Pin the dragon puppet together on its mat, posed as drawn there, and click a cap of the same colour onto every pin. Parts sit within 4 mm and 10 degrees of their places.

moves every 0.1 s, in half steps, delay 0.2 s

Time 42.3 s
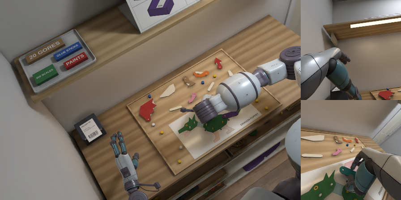C555 R515837445498600501535499594011t524535633i527578636m509555582e610772465 L425805397492540591541585467119t522514652i530370654m506370654e494828243

R492520486e470478501
R498512497497500499500
hold
hold
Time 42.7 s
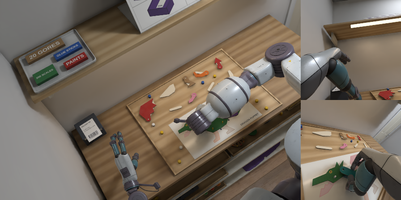C555 R509841436500600501536499593011t524535633i527578636m509555582e597766466 L425804397492540591541585467119t522514652i530370654m506370654e494828243

hold
R501498502e499488503
R501498506500498500500e497478506
R500500504e495474508
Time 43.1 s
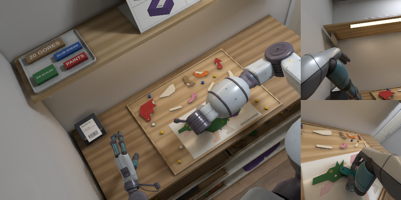C555 R509841436500600500535500593011t524535633i527578636m509555582e597766466 L425804397492540591541585467119t522514652i530370654m506370654e494828243

R503506501500498500500e493482504
R500504500e495490503
hold
R500504500
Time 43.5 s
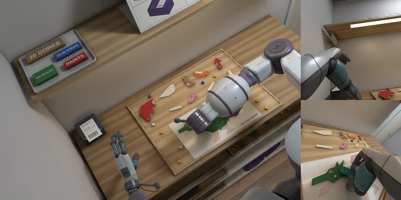C555 R510841437500600500534500594011t524535633i527578636m509555582e596761467 L425805397492540591541585467119t522514652i530370654m506370654e494828243

R500502500
R502506499506500503500
R502508496513500506500
R501504497513500506500
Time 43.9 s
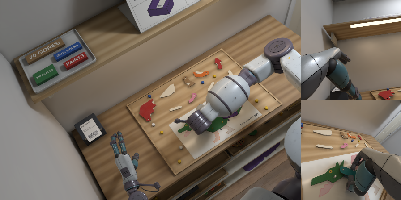C555 R510842437500600500534500594011t524535633i527578636m509555582e596761467 L425804397492540592541585467119t522514652i530370654m506370654e494828243

hold
hold
hold
hold
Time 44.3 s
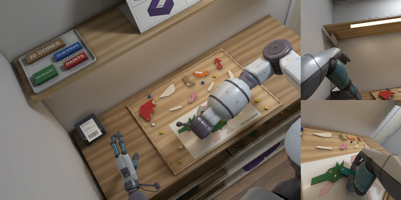C555 R510843437496600507534494594011t524535633i527578636m509555582e595763467 L425804397492540591541585467119t522514652i530370654m506370654e494828243

hold
R502502499
hold
R500502500t501503499
hold
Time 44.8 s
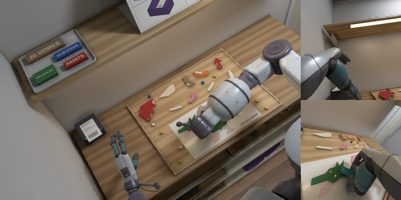C555 R510843437496600507534494594011t524535633i527578636m509555582e595763467 L425804397492540591541585467119t522514652i530370654m506370654e494828243

hold
hold
R500504500
R500508500
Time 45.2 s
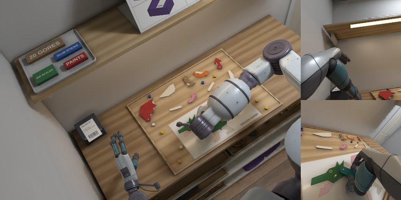C555 R510843437496600507534494594011t524535634i527577636m509555582e595763466 L425804397492540591541585467119t522514652i530370654m506370654e494828243

R500508500
R500506500t501502499i500497498
R500502500t500501500i500499500
Rt500499500i500501500
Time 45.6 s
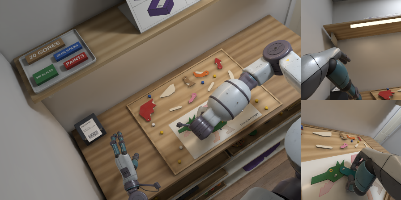C555 R510844437497600507534494594011t524535634i527577636m509555582e595763466 L425804397492540591541585467119t522514652i530370654m506370654e494828243

R500498500
Rt500498500i500502500
Rt500496500i499506500m500499505
Rt500498500m500500507
